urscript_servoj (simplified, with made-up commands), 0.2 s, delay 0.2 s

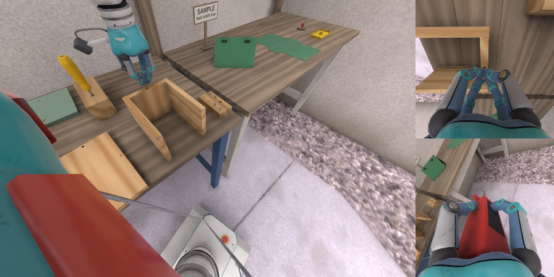R joints -18 57 -12 124 -132 29 -11, 378 -330 1023, 72 41 -56, -39 -43 -81, 34, tips 0 -24 122, 22 0 122, 0 23 122, -25 0 122. L joints 41 84 -69 120 73 -65 -9, 327 402 1000, 0 1 -100, -53 85 1, 1, tips 0 6 123, 8 0 123, 0 -8 123, -7 0 122. Torso joints 643. Base. Head 35 55. Camera 135 41 1227, 47 33 -82, 57 -82 0
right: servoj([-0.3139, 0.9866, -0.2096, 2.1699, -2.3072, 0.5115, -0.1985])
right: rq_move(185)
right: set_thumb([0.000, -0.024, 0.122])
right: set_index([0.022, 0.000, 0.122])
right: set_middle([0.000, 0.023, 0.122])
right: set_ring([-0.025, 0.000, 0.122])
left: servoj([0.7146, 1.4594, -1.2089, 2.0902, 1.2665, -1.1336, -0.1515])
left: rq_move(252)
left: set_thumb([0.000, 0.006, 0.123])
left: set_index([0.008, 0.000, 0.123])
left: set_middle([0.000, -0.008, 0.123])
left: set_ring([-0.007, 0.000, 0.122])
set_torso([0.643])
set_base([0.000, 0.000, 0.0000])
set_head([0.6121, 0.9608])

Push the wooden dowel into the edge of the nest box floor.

right: servoj([-0.3133, 0.9870, -0.2085, 2.1717, -2.3076, 0.5144, -0.1965])
right: rq_move(216)
right: set_thumb([0.000, 0.014, 0.090])
right: set_index([-0.025, 0.000, 0.073])
right: set_middle([0.000, -0.025, 0.073])
right: set_ring([0.025, 0.000, 0.072])
left: servoj([0.7036, 1.4413, -1.2163, 2.0721, 1.2493, -1.1229, -0.1516])
left: rq_move(255)
left: set_thumb([0.001, -0.012, 0.111])
left: set_index([-0.019, -0.002, 0.102])
left: set_middle([0.002, 0.022, 0.098])
left: set_ring([0.018, -0.002, 0.103])
set_base([0.000, 0.000, -0.0005])
